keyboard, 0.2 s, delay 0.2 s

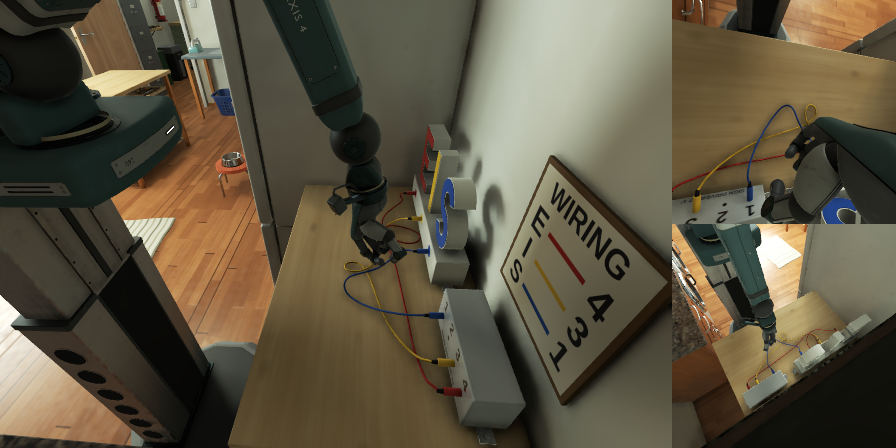R 89 406 395, 57 67 -47, -37 72 59, 21, tips 17 22 106, 17 72 108, 7 44 74. Base. Camera 541, -2 62 79, 100 3 0

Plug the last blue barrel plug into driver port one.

esc
